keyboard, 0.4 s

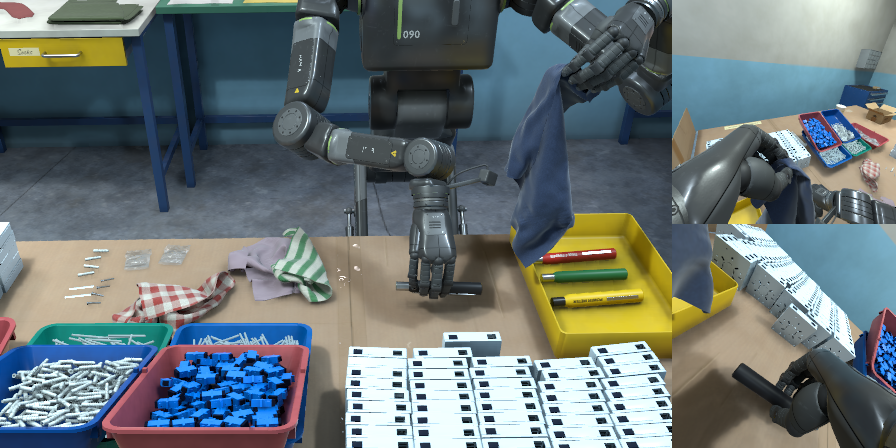R 170 757 992, -1 100 0, 2 0 -100, 18, tips 15 26 124, 21 60 125, 4 60 126, -13 59 122, -28 57 109. L 356 385 1046, -72 69 -1, 16 18 97, 0, tips 16 -46 121, 21 -59 125, 4 -59 124, -12 -55 122, -28 -57 109. Base. Camera 808, -1 53 85, 100 1 0

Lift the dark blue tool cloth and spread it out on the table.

R> f23 x15
